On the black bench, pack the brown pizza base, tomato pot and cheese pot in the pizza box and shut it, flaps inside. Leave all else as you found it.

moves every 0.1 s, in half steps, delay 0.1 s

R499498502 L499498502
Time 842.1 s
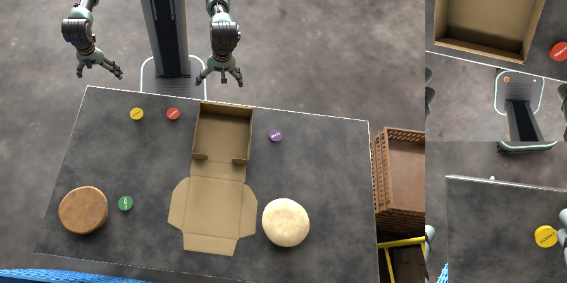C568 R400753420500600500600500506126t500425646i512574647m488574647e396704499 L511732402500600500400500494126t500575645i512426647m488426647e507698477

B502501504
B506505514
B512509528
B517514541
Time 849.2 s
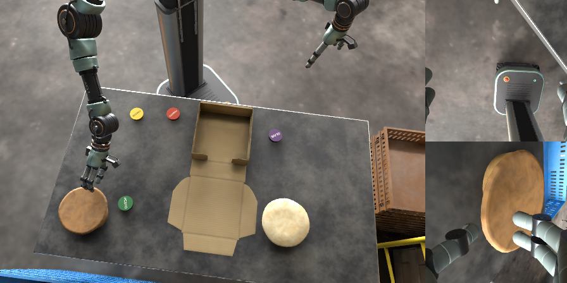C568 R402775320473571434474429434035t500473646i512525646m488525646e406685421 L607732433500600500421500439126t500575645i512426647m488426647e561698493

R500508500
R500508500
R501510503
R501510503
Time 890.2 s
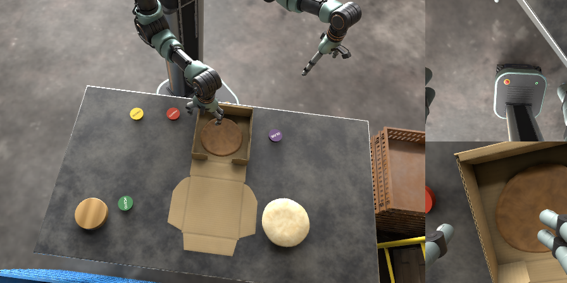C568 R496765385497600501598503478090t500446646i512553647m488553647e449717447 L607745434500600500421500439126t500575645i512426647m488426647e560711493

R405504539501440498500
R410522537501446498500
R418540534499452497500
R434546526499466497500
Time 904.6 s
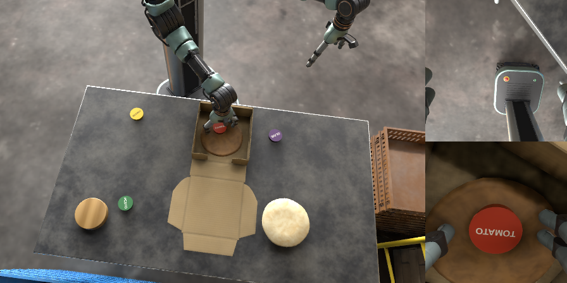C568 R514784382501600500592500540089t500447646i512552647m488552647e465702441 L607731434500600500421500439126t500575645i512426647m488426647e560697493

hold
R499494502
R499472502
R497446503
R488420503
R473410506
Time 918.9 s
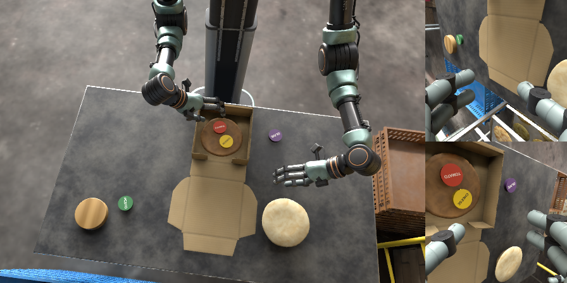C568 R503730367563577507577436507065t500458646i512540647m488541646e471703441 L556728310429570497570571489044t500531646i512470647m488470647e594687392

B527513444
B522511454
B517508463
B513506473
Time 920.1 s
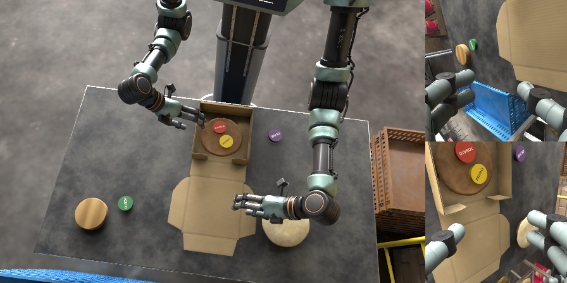C568 R489730359563577493576436491065t500458646i512540647m488541646e473703438 L528728292430570512566570475044t500531646i512470647m488470647e583686363

hold
hold
hold
R499504502 L499502502
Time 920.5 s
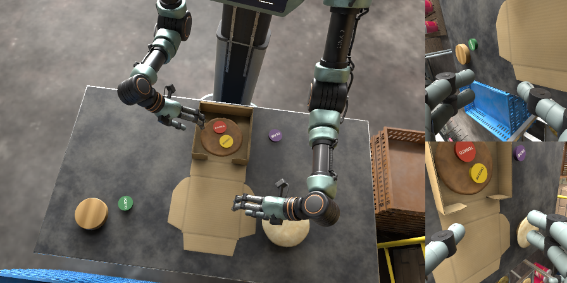C568 R489730359563577493576436491065t500458646i512540647m488541646e473703438 L528728292430570512566570475044t500531646i512470647m488470647e583687363

R499516502e499516497 L499514502e499514497
R499530502e499532497 L499528502e499530497
R499542502e499544497 L501542503e499542497
R500550500e498544499 L499550502e499542497
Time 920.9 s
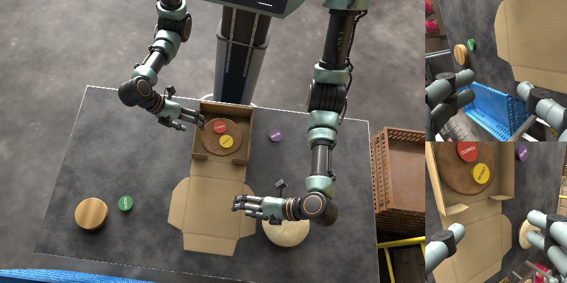C568 R488733359563577493577436491065t500458646i512540647m488541646e473706438 L528731292430570512566570475044t500531646i512470647m488470647e583690363

R501550503e500544500 L501550503e499542497
R501546503e500544500 L499546502e499542497
R501540503e499544497 L499540502e499542497
R499540502e499544497 L499540502e499542497
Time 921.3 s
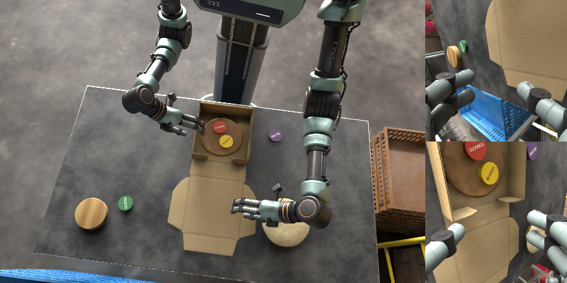C568 R489744359563577493576436491065t500458646i512540647m488541646e473715438 L528742291430570512566570475044t500531646i512470647m488470647e583699363

R499540502e499544497 L501540503e499542497
R499540502e499544497 L501540503e499542497
R499542502e499544497 L501542503e499542497
R501544503e499544497 L499544502e499544497
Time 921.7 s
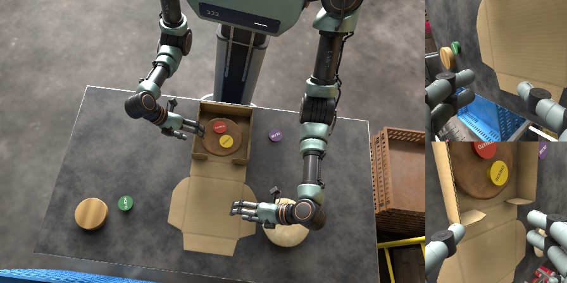C568 R489752359563577493576436491065t500458646i512540647m488541646e473724438 L528750291430570512566570475044t500531646i512470647m488470647e583707363

R501544503e499544497 L499542502e499544497
R501544503e499546497 L499540502e499544497
R499538502e499544497 L501536503e499544497
R499528502e498542495 L501528503e501542498
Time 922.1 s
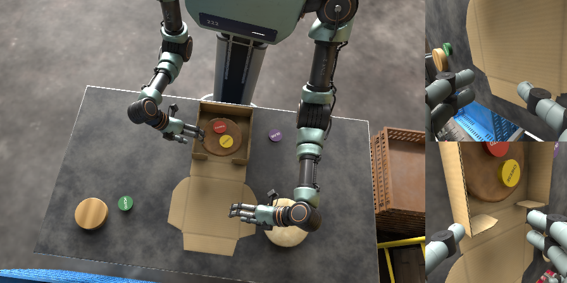C568 R489762359563577493576436491065t500458646i512540647m488541646e473733438 L528760291430570512566570475044t500531646i512470647m488470647e583717363

R499514502e498528495 L499516502e501526498
hold
hold
L500498504
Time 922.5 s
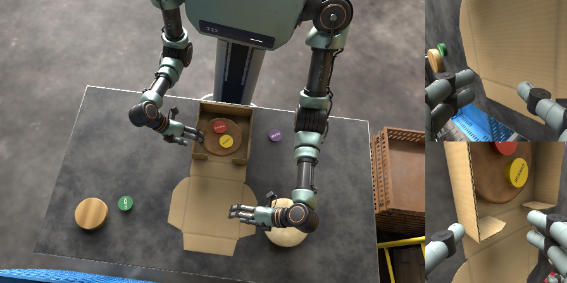C568 R489765359563577493576436491065t500458646i512540647m488541646e473739437 L528764291430570512566570475044t500531646i512470647m488470647e583723363

hold
Rt500501500i500499500m500499500
R498506506t500505500i500495500m500495500 L498506504
R494514513 L498518506
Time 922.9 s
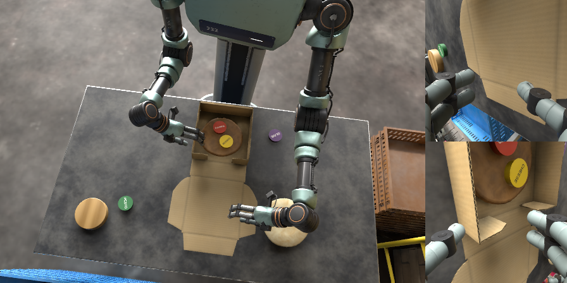C568 R489766359563577493576436491065t500458646i512540647m488541646e473739437 L528764292430570512566570475044t500531646i512470647m488470647e583723363

R494524515t500505500i500495500m500495500 L497528507
R495528511499502502500t500505500i500495500m500495500 L495530507
R498530504498502504500t500505500i500495500m500495500 L496528505
R501530503500500504500t500505500i500495500m500495500 L496528505
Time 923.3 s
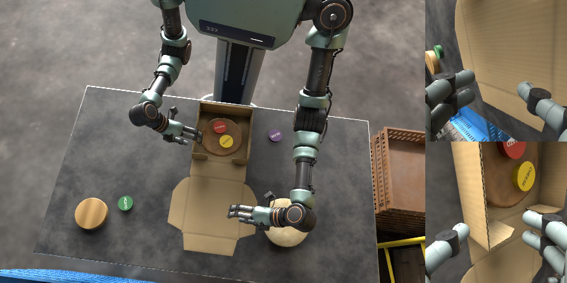C568 R487770361563577493577437490054t500464646i512535647m488535647e472739440 L528769292430570512566570475044t500531646i512470647m488470647e583723364

R501530503500500504500t500505500i500495500m500495500 L498528504
R501528503500500504500t500506500i500495500m500495500 L498528504
R499520502500500504500t500506500i500495500m500495500 L501528503
Rt500506500i500494500m500495500 L501528503
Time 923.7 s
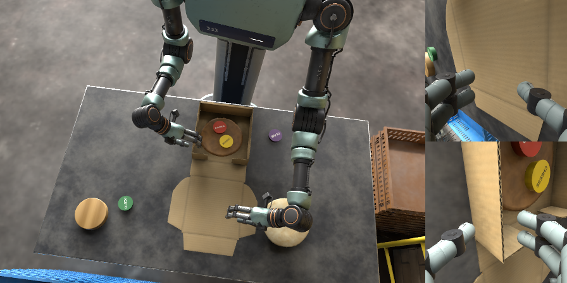C568 R488776361561579492579439490042t500470646i512529647m488529647e474739441 L527775293430570512566571475044t500531646i512470647m488470647e582723364

R499502502t500506500i500494500m500495500 L501520503
Rt500506500i500494500m500495500
Rt500506500i500494500m500495500
Rt500506500i500494500m500495500
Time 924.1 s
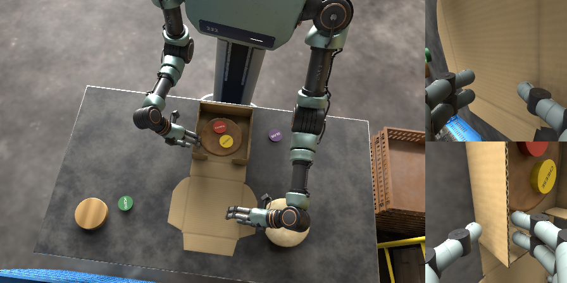C568 R487778361560580493579440490029t500477646i512523647m488524647e474739441 L527779293430570512566571475044t500531646i512470647m488470647e581722363

Rt500506500i500494500m500495500
Rt500506500i500494500m500495500
Rt500506500i500494500m500495500
Rt500506500i500494500m500495500
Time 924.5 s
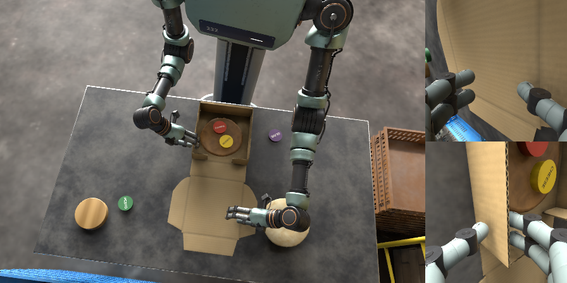C568 R487778361560580493579440490016t500484646i512516647m488518647e474739441 L527779293430570512566570475044t500531646i512470647m488470647e581723363

Rt500506500i500494500m500495500
Rt500506500i500494500m500495500
Rt500501499i500499499m500495500 L499498502
Rt500500499i500499499m500495500
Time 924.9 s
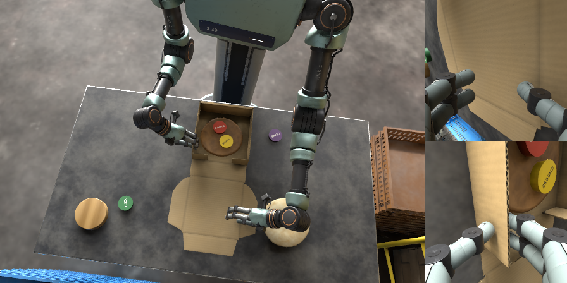C568 R487778361560580493579440490005t500490646i512511648m488513647e474739441 L527779293430570512566570475044t500531646i512470647m488470647e581723363

Rt500507497i500494497m500497498
Rt500515494i500487495m500492496
Rt500522489i500482492m500487493
Rt500522488i500481492m500485493
Rt500520489
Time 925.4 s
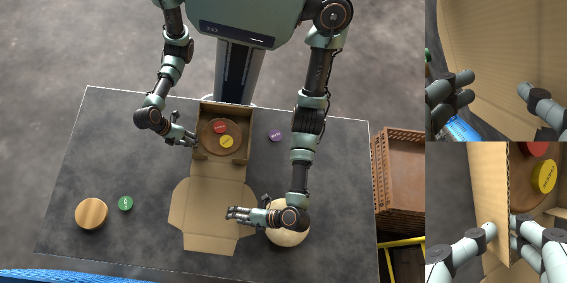C568 R487778361559580493579440490000t500493645i512510647m488511646e474739441 L527779293430570512566570475044t500531646i512470647m488470647e581723363

Ri500481491m500484493
Rt500518490
R502496501m500484492
hold
hold
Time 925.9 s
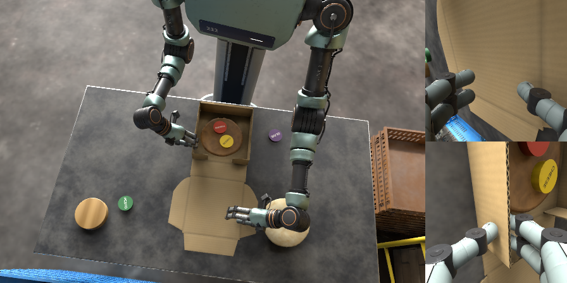C568 R488778360559580493579440490000t500494644i512509647m488510646e475739441 L527779293430570512566570475044t500531646i512470647m488470647e581723363

R498496504
R489498506500504500500
R480498511500508500500
R472498514498510499500
R471498516499512497500
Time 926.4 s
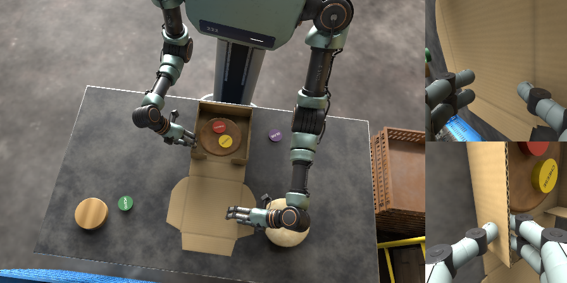C568 R486778361559580491579441488000t500494644i512509647m488510646e473739443 L527779293430570512566570475044t500531646i512470647m488470647e581723363

R469498515500512500500
R472498514500510500500
R472498514498510499500
R477498514499510497500t500517491i500481490m500483492
